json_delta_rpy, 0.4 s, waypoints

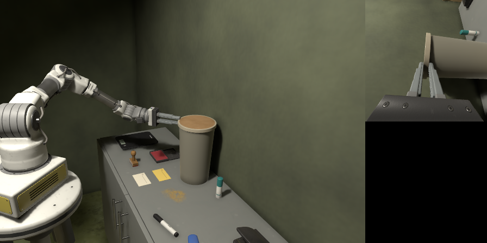R 558 -326 280, 2 -100 0, 1 0 -100, 13. Camera -599 -723 783, 88 28 -38, 32 -95 3

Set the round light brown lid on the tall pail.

{"arm": {"position": {"x": -0.5, "y": -0.1, "z": -3.5}, "rotation": {"roll": -0.1, "pitch": 0.0, "yaw": 0.0}, "grip": 0.35}}
